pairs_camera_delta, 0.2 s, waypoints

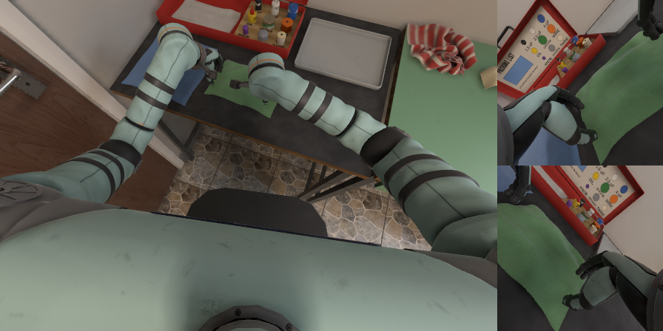R 63 -223 597, 1 30 95, 36 -89 28, 41, tips 13 12 105, 18 65 105, 4 66 105. L -108 -292 620, 2 30 95, -36 89 -27, 42, tips 12 -12 104, 18 -67 105, 3 -67 105. Base. Head 8 66. Camera 548, -2 -30 -95

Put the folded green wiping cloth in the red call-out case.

R: position x=+9 y=-20 z=+3 rotation rx=+0.1 ry=+0.0 rz=+0.0 grip=+1 thumb thumb_x=+0 thumb_y=+1 thumb_z=+0 index index_x=+0 index_y=+0 index_z=+0 middle middle_x=+0 middle_y=+0 middle_z=+0 | L: position x=+9 y=-20 z=+3 rotation rx=+0.2 ry=+0.0 rz=+0.0 grip=+1 thumb thumb_x=+0 thumb_y=+0 thumb_z=+0 index index_x=+1 index_y=-1 index_z=+0 middle middle_x=+0 middle_y=+0 middle_z=+0 | base forward=+0 left=+0 turn_left=+0.0
